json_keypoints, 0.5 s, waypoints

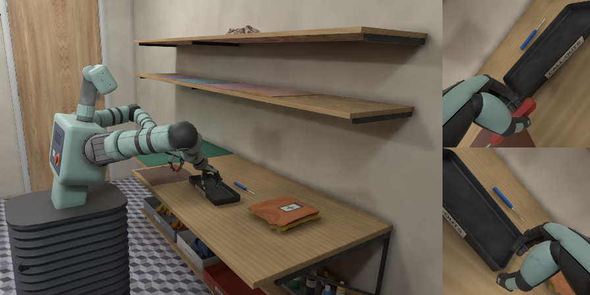R 506 -248 888, 2 0 -100, 100 -3 2, 40, tips 13 13 104, 18 65 105, 3 65 105. L 477 26 888, 1 0 -100, -99 15 -1, 14, tips 13 -27 104, 18 -53 105, 4 -54 105. Base. Camera -208 -1382 1431, 54 80 -27, 83 -55 3
{"right": {"points": [503.4, -247.1, 1008.5, 476.2, -246.9, 887.8, 535.8, -248.4, 889.1], "thumb": [12.5, 13.2, 104.2], "index": [17.7, 65.4, 105.1], "middle": [3.5, 65.4, 104.8]}, "left": {"points": [476.4, 26.5, 1008.4, 460.4, 28.4, 888.3, 493.6, 23.4, 888.5], "thumb": [12.6, -27.5, 103.7], "index": [18.0, -53.0, 105.1], "middle": [3.9, -54.3, 105.4]}, "base": [0.0, 0.0, 0.000]}

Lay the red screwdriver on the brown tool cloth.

{"right": {"points": [502.9, -248.7, 1008.2, 475.8, -248.2, 887.6, 535.5, -249.8, 888.9], "thumb": [12.7, 13.2, 104.0], "index": [17.7, 65.8, 105.1], "middle": [3.5, 65.6, 104.9]}, "left": {"points": [476.0, 24.6, 1008.7, 466.8, 26.0, 888.6, 486.6, 23.0, 888.7], "thumb": [14.1, -43.0, 98.5], "index": [16.9, -42.0, 101.6], "middle": [4.0, -49.0, 103.5]}, "base": [-20.3, 46.6, 0.116]}
